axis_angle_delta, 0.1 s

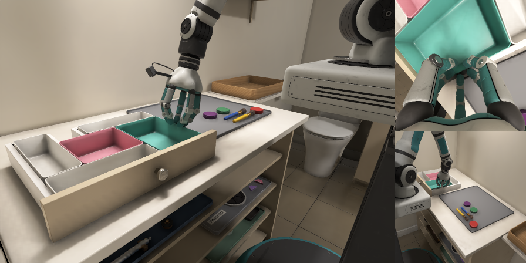R 434 262 877, 1 29 -96, 5 -96 -29, 28, tips 0 -22 146, 20 -5 147, 14 18 147, -13 18 147, -20 -6 147. Base. Camera -16 703 1103, 59 -71 -38, -76 -65 4

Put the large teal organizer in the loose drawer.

position: 0.3 -1.1 1.7; rotation: -0.99 -0.17 0.00 0.6; gripper: 4.0; thumb: 0.0 -0.6 0.1; index: 0.5 -0.3 0.0; middle: 0.3 0.5 0.2; ring: -0.5 0.7 0.1; little: -0.6 -0.3 0.0
base: 0.0 0.0 0.0
